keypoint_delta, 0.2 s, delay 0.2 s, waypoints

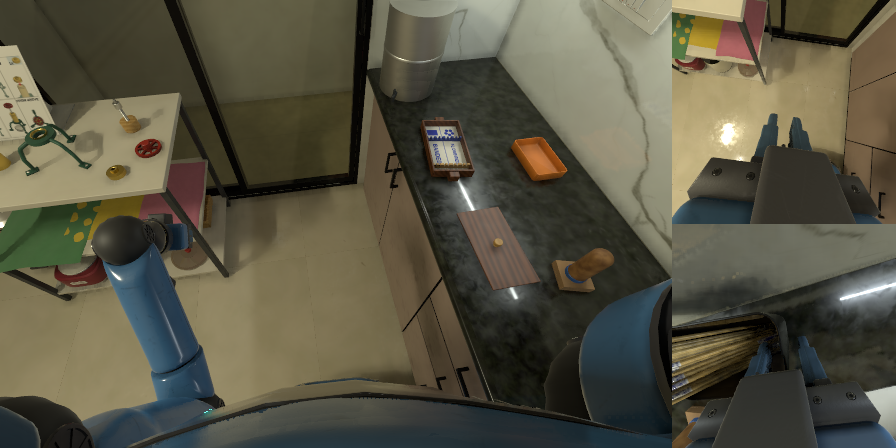R 891 701 67, 25 96 8, 8 6 -100, 40. L -344 596 347, -11 85 52, 99 5 12, 20. Base. Head -6 57. Camera 1629, 0 84 54, 100 0 0

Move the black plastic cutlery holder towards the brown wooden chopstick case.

R500500500503502462497497538 L500499501501502498501502498 B500500501 E498500
